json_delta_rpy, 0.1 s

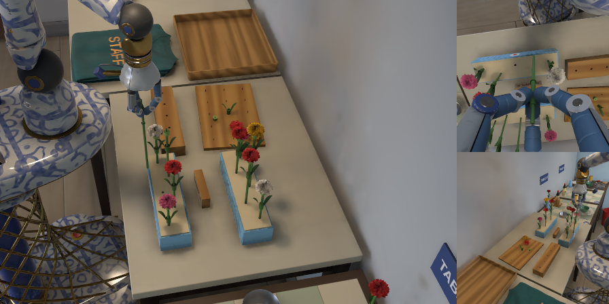R 224 -242 308, 0 2 -100, 84 54 1, 1, tips 0 -9 146, 8 4 146, -6 3 146. Base. Camera -184 -1195 1225, 40 57 -72, 84 -54 4

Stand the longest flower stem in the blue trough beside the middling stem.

{"arm": {"position": {"x": 3.1, "y": -17.4, "z": -1.9}, "rotation": {"roll": 0.0, "pitch": -0.2, "yaw": 0.5}}}
